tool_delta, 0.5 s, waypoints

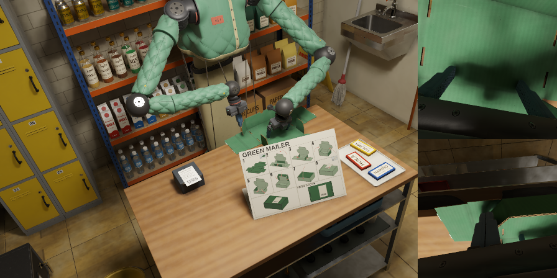R -4 1197 1607, 12 97 -23, 82 3 57, 0. L 188 1241 1557, -15 94 30, 90 0 44, 108. Base. Camera 2058, -9 62 78, 99 15 0

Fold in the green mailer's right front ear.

R490569496500500514505 L499501512500500500501
